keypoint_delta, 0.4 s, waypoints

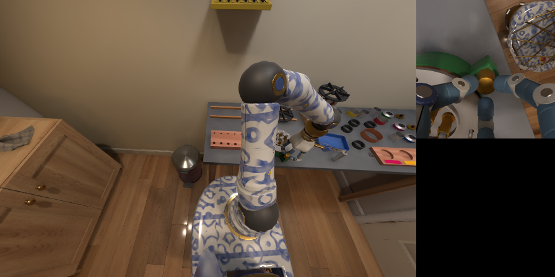R 394 597 317, 0 100 0, -83 0 -56, 19, tips 0 -17 147, 15 9 146, -15 9 147. Base. Camera 672, 0 83 56, 100 0 0

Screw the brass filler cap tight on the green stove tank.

R499496500486500507518500493t500504499i496497499m505497499 B500500500
